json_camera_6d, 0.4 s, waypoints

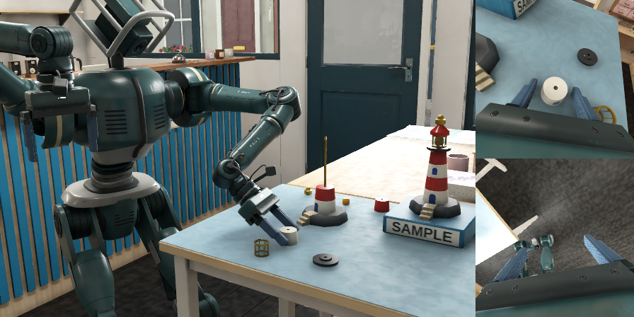R -345 -16 1042, 3 97 24, -80 16 -57, 110. L 119 180 1254, 71 69 -18, -44 23 -87, 68. Base. Camera 497, -3 -97 -24
{"right": {"position": [-0.345, -0.016, 1.042], "rotation": [0.595, 0.174, -0.785, -0.803, 0.164, -0.572], "gripper": 0.110}, "left": {"position": [0.119, 0.180, 1.254], "rotation": [0.554, -0.691, -0.464, -0.442, 0.228, -0.867], "gripper": 0.068}, "base": [0.000, 0.000, 0.000]}

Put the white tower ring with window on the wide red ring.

{"right": {"position": [-0.344, -0.016, 1.042], "rotation": [0.595, 0.175, -0.785, -0.804, 0.164, -0.572], "gripper": 0.110}, "left": {"position": [0.119, 0.180, 1.254], "rotation": [0.554, -0.691, -0.464, -0.442, 0.228, -0.867], "gripper": 0.015}, "base": [0.000, 0.000, 0.000]}
